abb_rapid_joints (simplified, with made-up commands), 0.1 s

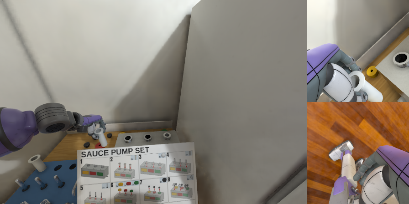R joints -11 29 -46 51 7 22 -151, -28 -214 491, 75 43 -51, -60 12 -79, 30, tips 15 25 124, 21 69 125, 4 69 126, -12 70 122. L joints 91 86 -71 122 54 -54 49, 488 345 998, 13 0 -99, -99 -2 -13, 21, tips 15 -28 124, 24 -65 126, 6 -64 125, -10 -43 56. Torso joints 442. Base. Camera 172 18 1356, 88 17 -45, 20 -98 0
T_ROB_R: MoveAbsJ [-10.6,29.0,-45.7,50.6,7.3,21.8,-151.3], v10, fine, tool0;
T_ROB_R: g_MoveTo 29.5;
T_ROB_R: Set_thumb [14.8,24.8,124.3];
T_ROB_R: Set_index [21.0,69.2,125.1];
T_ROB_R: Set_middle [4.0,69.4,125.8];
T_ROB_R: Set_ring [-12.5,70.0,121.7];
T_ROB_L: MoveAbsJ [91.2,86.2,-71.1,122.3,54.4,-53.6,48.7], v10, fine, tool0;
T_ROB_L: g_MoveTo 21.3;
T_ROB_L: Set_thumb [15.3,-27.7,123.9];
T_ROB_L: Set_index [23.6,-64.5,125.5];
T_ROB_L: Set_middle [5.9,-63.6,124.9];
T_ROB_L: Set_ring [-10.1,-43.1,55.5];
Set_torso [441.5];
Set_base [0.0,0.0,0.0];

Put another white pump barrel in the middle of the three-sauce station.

T_ROB_R: MoveAbsJ [-10.7,29.0,-45.7,50.7,7.3,21.8,-151.4], v10, fine, tool0;
T_ROB_R: g_MoveTo 29.6;
T_ROB_R: Set_thumb [14.6,24.5,124.3];
T_ROB_R: Set_index [21.0,69.1,124.8];
T_ROB_R: Set_ring [-12.5,70.3,121.8];
T_ROB_L: MoveAbsJ [93.5,78.1,-69.5,124.0,50.3,-61.8,54.6], v400, fine, tool0;
T_ROB_L: g_MoveTo 6.6;
T_ROB_L: Set_thumb [17.8,-48.5,117.4];
T_ROB_L: Set_index [21.8,-52.6,121.6];
T_ROB_L: Set_middle [5.9,-54.4,121.2];
T_ROB_L: Set_ring [-10.0,-42.5,56.0];
Set_base [-0.2,0.1,0.0];
